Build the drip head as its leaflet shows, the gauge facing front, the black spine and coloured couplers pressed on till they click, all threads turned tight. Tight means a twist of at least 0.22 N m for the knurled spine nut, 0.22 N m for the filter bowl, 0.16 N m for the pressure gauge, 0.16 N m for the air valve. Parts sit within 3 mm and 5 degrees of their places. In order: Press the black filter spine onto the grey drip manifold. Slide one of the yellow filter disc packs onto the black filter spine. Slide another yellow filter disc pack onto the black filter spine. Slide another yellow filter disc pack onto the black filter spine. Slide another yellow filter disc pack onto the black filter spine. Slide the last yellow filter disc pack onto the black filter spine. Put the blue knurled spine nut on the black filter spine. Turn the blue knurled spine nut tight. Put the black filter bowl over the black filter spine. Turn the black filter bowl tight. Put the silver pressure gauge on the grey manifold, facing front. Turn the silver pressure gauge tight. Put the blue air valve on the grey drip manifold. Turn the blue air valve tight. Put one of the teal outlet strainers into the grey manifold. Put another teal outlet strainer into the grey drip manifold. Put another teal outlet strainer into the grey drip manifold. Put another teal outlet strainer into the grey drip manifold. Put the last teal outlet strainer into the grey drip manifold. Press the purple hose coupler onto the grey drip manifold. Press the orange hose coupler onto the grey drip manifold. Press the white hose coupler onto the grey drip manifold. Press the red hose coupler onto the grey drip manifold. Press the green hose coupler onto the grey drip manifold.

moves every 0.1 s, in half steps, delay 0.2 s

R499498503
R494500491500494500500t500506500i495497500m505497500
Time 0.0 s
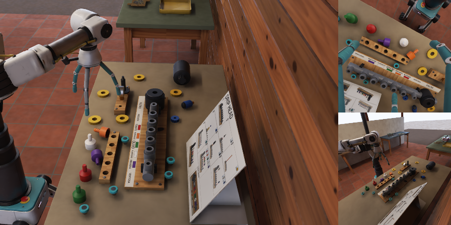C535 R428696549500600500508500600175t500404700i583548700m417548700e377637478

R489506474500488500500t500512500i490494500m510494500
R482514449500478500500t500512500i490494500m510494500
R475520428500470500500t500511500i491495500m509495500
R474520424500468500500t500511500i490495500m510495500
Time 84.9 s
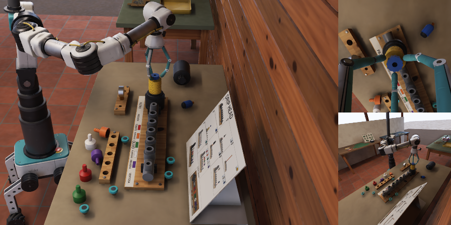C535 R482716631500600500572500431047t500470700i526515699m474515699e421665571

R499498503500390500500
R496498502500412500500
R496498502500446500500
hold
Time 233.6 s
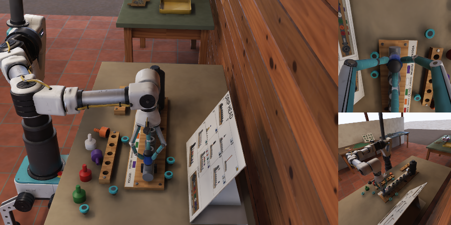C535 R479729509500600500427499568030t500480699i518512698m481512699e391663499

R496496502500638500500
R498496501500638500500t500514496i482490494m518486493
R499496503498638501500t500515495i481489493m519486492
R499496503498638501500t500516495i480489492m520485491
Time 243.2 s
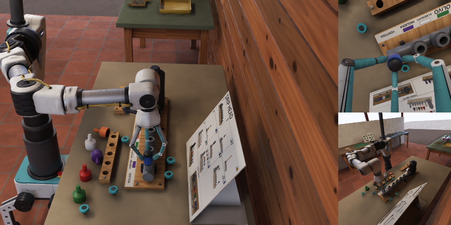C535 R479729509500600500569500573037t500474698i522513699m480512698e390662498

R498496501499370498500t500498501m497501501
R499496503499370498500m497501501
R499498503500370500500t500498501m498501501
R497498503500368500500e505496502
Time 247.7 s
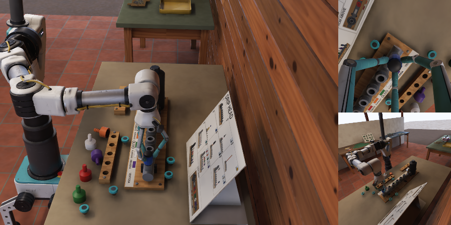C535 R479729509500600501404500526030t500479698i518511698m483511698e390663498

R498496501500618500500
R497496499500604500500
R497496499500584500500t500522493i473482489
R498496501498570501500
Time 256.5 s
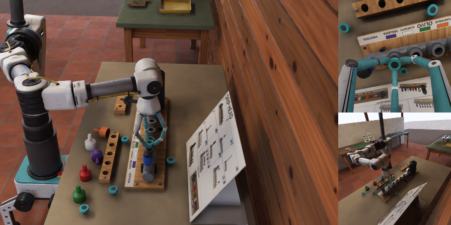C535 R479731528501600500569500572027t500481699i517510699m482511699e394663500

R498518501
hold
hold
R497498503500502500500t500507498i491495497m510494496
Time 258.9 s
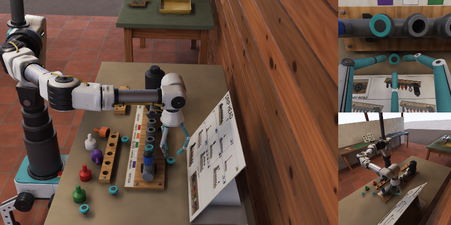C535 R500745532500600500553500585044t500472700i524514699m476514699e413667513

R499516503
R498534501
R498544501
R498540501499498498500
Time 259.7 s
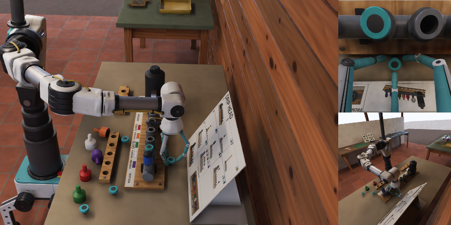C535 R500754532500600500552500585044t500472700i524514699m476514699e413670512

R498496501500502500500t500503500i498499500m502498500
Rt500505500i497498500m504497500
R499496503500504500500t500505500i497498500
Rt500505500i497498500m504498500
R497498503500504500500t500504500i497498501m504498501
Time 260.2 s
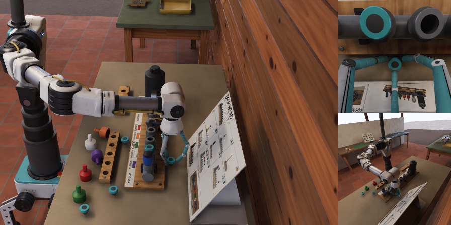C535 R500754532500600500554500584035t500477700i521512699m480512699e413670513

R496494502i497498501
R496472502i499500500m501499500
R496444502t500505499i495497498m506497498
R490408506t500509497i489494496m511494495
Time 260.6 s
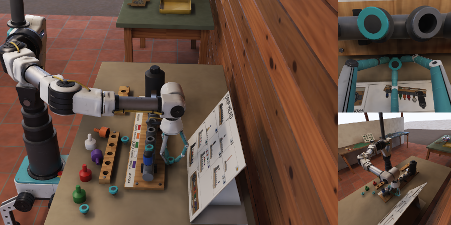C535 R500753532500600500555500584030t500480700i520511700m482511700e413670512

R477386513500498500500t500509497m511494496
R454382525m509494497
R431394537i488493496m511493496e459458473
R414422544501498502500t500509497i487493495m512492495
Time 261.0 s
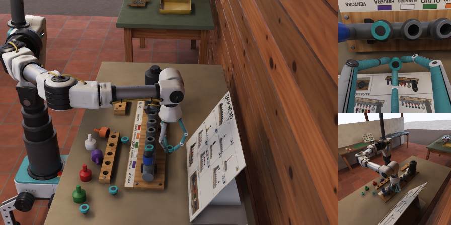C535 R497735534501600500554500584027t500482699i519511699m483510699e409663510

R412448544
R433486536501498502500
R458510524501498502500i488493496m513493496
R479516513
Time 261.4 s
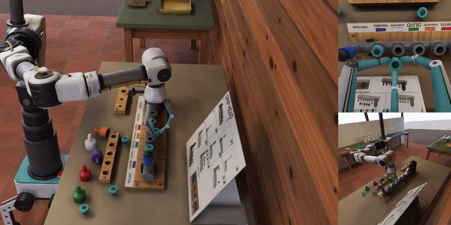C535 R482725541501600500553500585027t500482699i518511699m483510699e401659505

hold
hold
hold
hold
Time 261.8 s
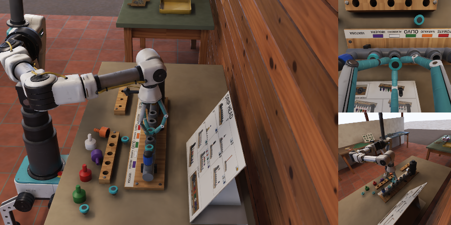C535 R480727543500600500553500585027t500482699i518511699m483510699e399660504

R498506501
R497516499
R497526499
R498528501
R499528503
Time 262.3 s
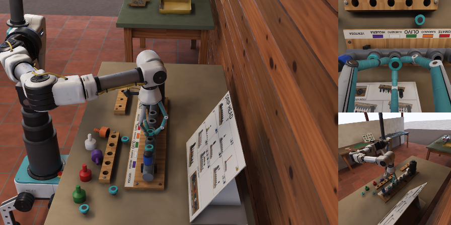C535 R480730542500600500553500585027t500482699i518511699m483510699e399661504

R497526503
R497518503
R497506503499500498500
hold
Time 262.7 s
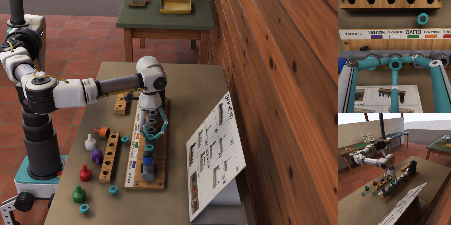C535 R480735542500600500553500585027t500482699i518511699m483510699e399663503

Rm514494495
hold
Rt500507498i491494497m510495497
R498498501t500502499i497498499m503498499
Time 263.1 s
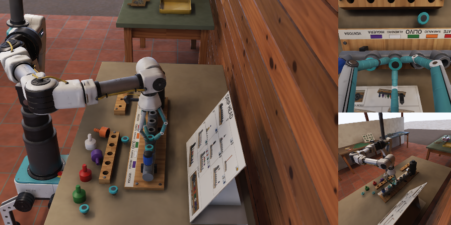C535 R480735542501600500553500585027t500482699i518511699m483510699e399663503

R498498501500502500500t500499500i500501500m499500500
R498498501500504500500t500499500i501501500m499500500
R499494503t500498500i501501500m498501500
R497478503t500497500i502501500m498501500
R492460507500498500500t500493500i505502500m495503500
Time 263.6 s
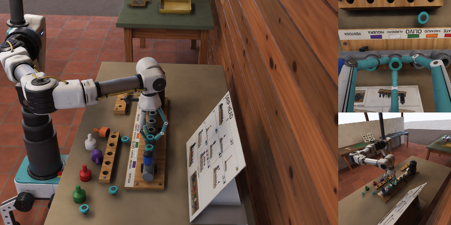C535 R480735542500600500554500584031t500480699i520512699m481511699e399663503

R471460525500492500500i504502500
R445478544498486501500t500495500
R419504565498480501500t500498501
R402522578500476500500e472506483
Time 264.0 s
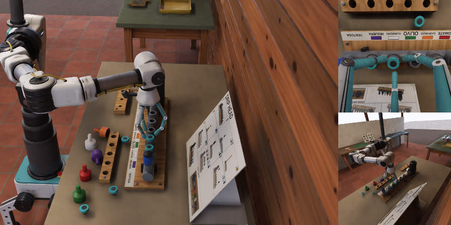C535 R476730546500600500551500586042t500473699i524514699m476514699e397662502

R396542583501472502500i500500501
R402556577501474502500m499500500
R426564558501480502500
R456560535501488502500
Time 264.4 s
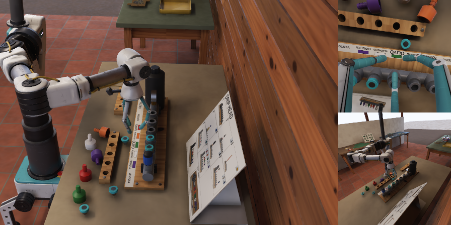C535 R457738561501600499535501594044t500472700i525514700m476514699e393663500

R479540517
hold
hold
hold
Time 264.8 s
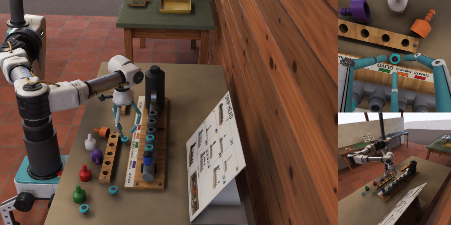C535 R453745564500600500532500595044t500472700i524514700m475514699e393666499

hold
R501516502
R501532502
R498544501
R498542501
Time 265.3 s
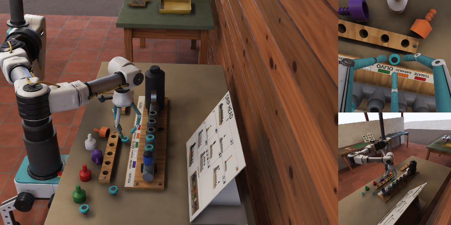C535 R453748564500600500532500595044t500472700i524514700m475514699e393667499

R498528501
R499512503
hold
hold
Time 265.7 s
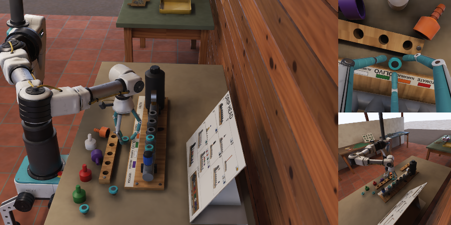C535 R453754564500600500532500595044t500472700i524514700m475514699e394669500

hold
Rt500505500i495497500m504498501
R498498501500502500500
R498498501500504500500t500505500i495497500m504498500
Rt500505500i496498500m505497500
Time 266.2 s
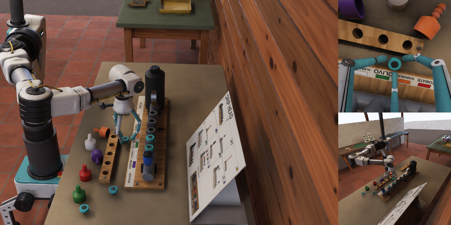C535 R453754564500600500532500595036t500476700i521512700m478513700e394669500

R499496503500504500500t500504499i495497498m506497498
R499492503t500502500i498499500m502499500
R499470503t500503499i495497499m504498499
R503444501t500508498i491495497m509495497e495482498
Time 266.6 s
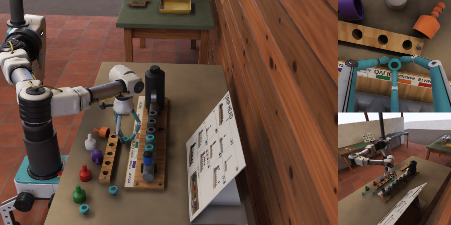C535 R453754564500600500534500594030t500479699i518510699m481511699e394669500

R521412498t500512497i485492495m514491495e501468502
R544392491500498500500t500511497m514492495
R574390485t500510497
R596404481500498500500t500508497i488492496m513493496
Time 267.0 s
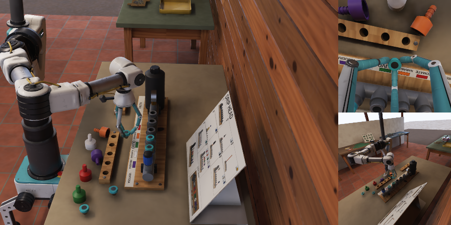C535 R459738563500600500534500594027t500481699i517510699m482511699e394664500

R604424479500498500500i489493496m512494496
R598444482t500507498m511494496
R572476486499498498500t500509498i487492496m514492496
R544504491i486492495m514492495
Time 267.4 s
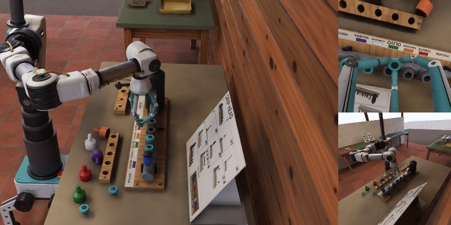C535 R476725559499600501533499595027t500481699i517510699m482511699e403660506

R518514497t500510497
hold
hold
hold
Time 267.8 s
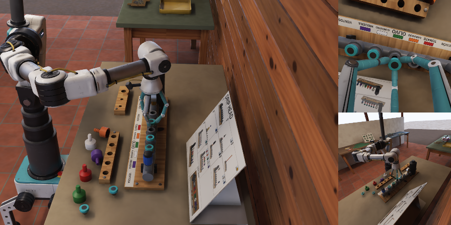C535 R481727557500600501532500595027t500481699i517510699m482511699e406660508

hold
R496506502
R496516500e497502497
R496526500
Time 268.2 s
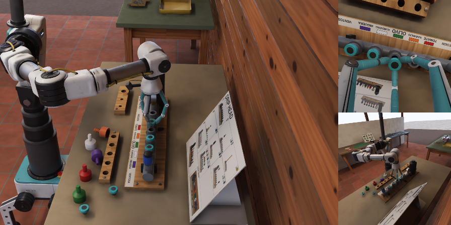C535 R480728558500600500532500595027t500481699i517510699m482511699e406660508

R496528502499500498500
R497528503
R499526503
R498516501
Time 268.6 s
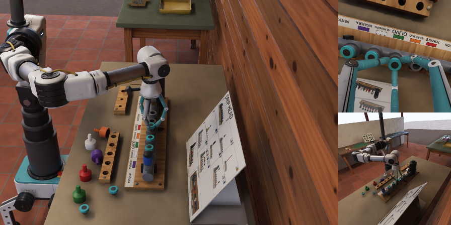C535 R480734557501600500532500595027t500481699i517510699m482511699e406661508

R496508502
hold
hold
hold
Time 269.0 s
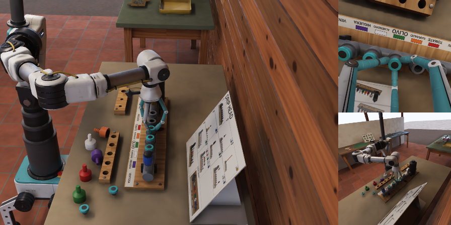C535 R480735557501600500532500595027t500481699i517510699m482510699e406662508

Rt500507498i489494496m511494496
R499498503500502500500t500502499i496498499m504498499
R499498503500504500500t500499500i501500500m499500500
R498496501t500499500i501501500m499501500
R498480501t500499500i501501500m498501500
R495462493t500498500i502501500m498501500
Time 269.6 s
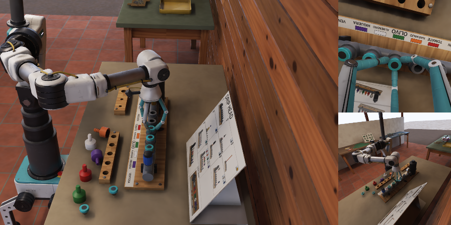C535 R480735557500600500534500594031t500479699i518511699m480512699e406662508

R484454470t500494500i505503500m496502500
R469460439t500494500i506503500m496502500
R453474407t500495500
R442488383
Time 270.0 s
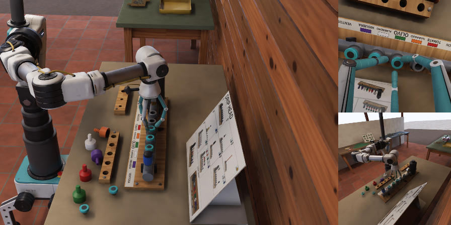C535 R478729552501600500534500594040t500474699i523513700m477513699e401661505

R437496372
R435500371499498503500
R437502370
R437506370t500500501
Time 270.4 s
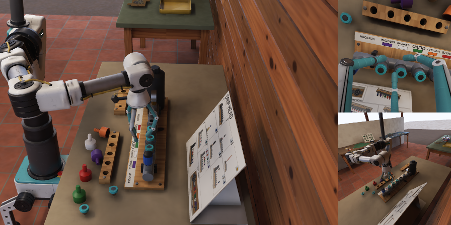C535 R466728527500600501533499594044t500472699i525514700m476514699e385664496

R437512370
R436522375
R443544385
R451562401498498501500
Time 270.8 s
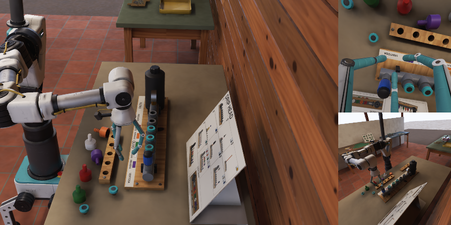C535 R456731506500600501533499594044t500472700i525514700m476514699e368668491

R466570432
R479566465
R491542489
hold
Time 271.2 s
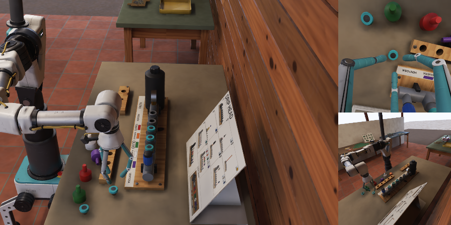C535 R449744492499600500532500595044t500472700i525514700m476514699e360672489

hold
hold
R500516504
R498534505
